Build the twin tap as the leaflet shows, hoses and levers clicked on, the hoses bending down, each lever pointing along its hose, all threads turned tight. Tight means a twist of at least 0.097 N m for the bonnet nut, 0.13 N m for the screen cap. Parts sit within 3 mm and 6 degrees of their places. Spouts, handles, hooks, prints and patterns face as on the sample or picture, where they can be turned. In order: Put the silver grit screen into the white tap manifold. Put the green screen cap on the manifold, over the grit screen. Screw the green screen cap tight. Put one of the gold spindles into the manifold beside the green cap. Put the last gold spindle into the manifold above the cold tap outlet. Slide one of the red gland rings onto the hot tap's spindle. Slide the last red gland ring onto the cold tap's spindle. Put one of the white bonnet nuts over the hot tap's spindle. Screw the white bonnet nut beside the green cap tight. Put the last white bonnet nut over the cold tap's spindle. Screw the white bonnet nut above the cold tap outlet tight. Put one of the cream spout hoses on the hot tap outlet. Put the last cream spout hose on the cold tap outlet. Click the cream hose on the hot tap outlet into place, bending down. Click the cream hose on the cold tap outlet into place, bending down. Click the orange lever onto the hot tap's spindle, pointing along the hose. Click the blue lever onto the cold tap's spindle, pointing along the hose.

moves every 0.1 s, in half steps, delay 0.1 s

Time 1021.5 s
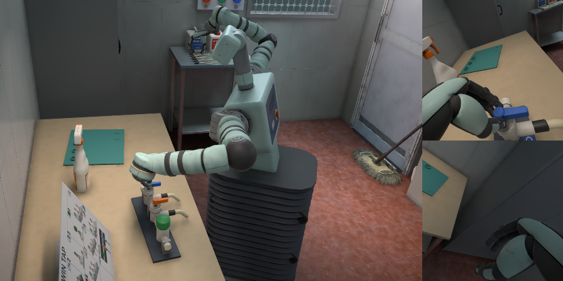C529 R493657733501600500403501525029t513518605i520560605m505560605e578646753 L462712540528592526568500427010t512473604i521450606m506451605e533649499

L504496502
hold
hold
L502494502
L502496502
hold
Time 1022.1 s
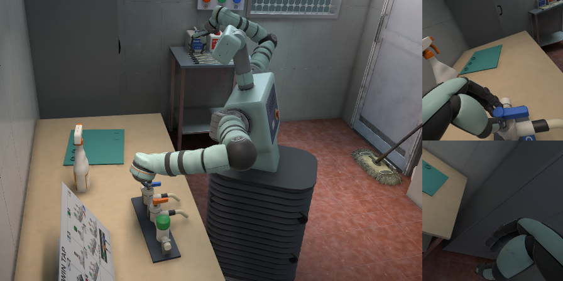C529 R494657733500600500403500525029t513518605i520560605m505560605e578646753 L462712540528592526568500427010t512473604i521450606m506451605e533650499

Lt504479492m498511493
hold
Lt504480493i497512495
Lt502490497i499506498m501506497
Lt499500500i501500500m501500501
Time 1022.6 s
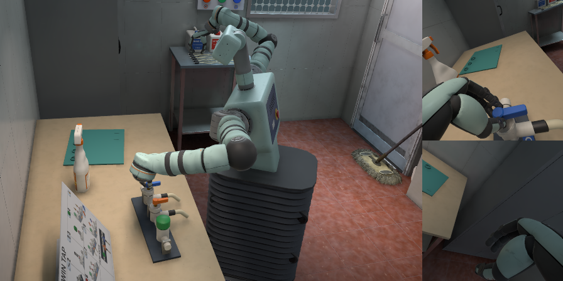C529 R494657733500600500403500525029t513518605i520560605m505560605e578646753 L462712541528592526568500427009t512473604i521450606m504452604e532649499

Lt500501500i500499500m501498501
Lt500501500i500498500m501498500
Lt500501500i499498500m501497500
Lt500502500i500497500m500496500
Lt500508499i499491499m500489500
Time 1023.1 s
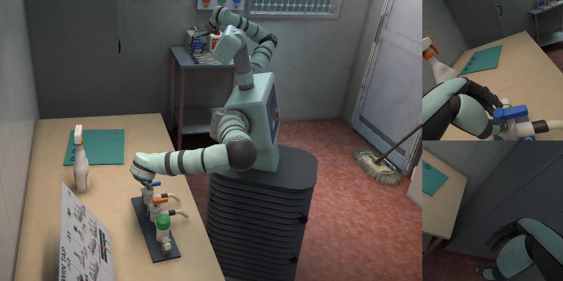C529 R494657733500600500403500525029t513518605i520560605m505560605e578646753 L462712541528592526568500427015t512476605i521448606m505449605e532649499

Lt500507500m500491500
Lt500504500m500495500
Li500498500
Lt501499500
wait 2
L502488500
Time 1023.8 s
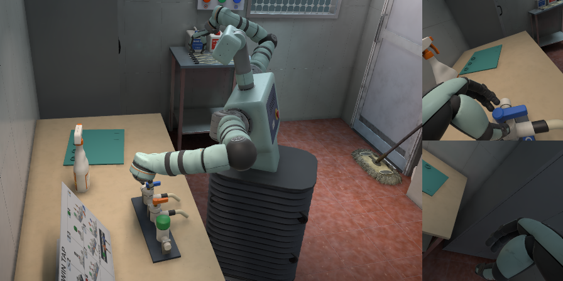C529 R494657733500600500403500525029t513518605i520560605m505560605e578646753 L462712541528592526568500427030t513482604i520439605m505440605e532650499

L502478500t500502500i500499500m500498500
L506464503
L511452507t500503500i500498500m500497500
L521440514t500506500i500494500m500494500
L530430522t500503500i500497500m500498500e535502505
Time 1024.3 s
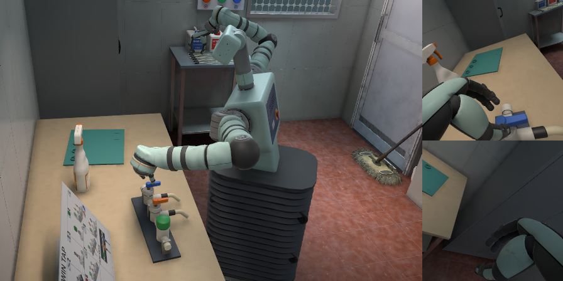C529 R494657733500600500403501525029t513518605i520560605m505560605e578646753 L463705541528592526568500427033t513483604i520438605m505438605e535649500

L536434525t500507500i500493500m500494500e534518501
L536442525t500502500i500498500m500498500e528528500
L528458520t500507500i500494500m500493500e516528499
L517474513t500508500i500493500m500492500e506524497
L506486505
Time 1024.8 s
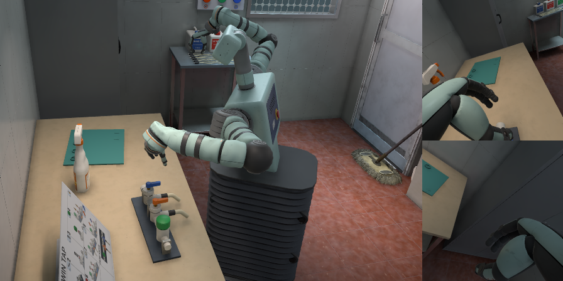C529 R494657733500600500403501525029t513518605i520560605m505560605e578646753 L471689547527593526568500427046t513490604i520431605m505431605e544653501

L502494502
hold
hold
hold
hold
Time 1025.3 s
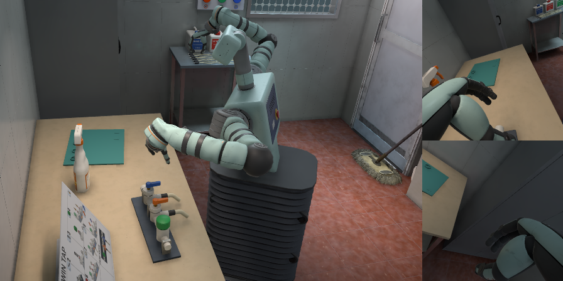C529 R494657733500600500403500525029t513518605i520560605m505560605e578646753 L472688548528592526568500427060t512497604i521425605m505424605e544654501

hold
hold
hold
hold
hold
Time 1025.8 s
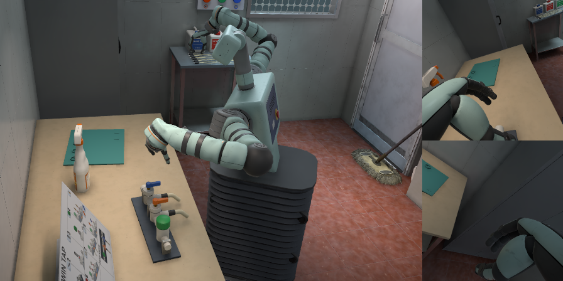C529 R494657733500600500403500525029t513518605i520560605m505560605e578646753 L472688548528592526568500427060t512497604i521425605m505424605e544654501

done
